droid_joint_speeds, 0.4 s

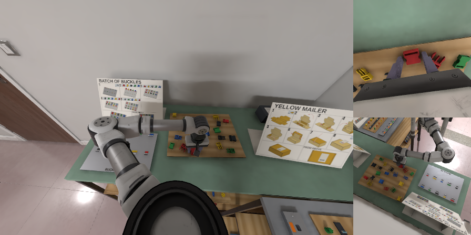R joints -48 87 102 133 101 84 92, 569 -108 24, 0 1 -100, -5 100 1, 50. Torso joints 642. Base. Camera 250 -2 634, 69 -1 -73, -2 -100 0

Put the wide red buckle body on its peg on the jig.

[0.00, 0.00, 0.01, -0.01, 0.00, 0.00, 0.01, 1.00, 0.000, 0.000, 0.000, 0.000]
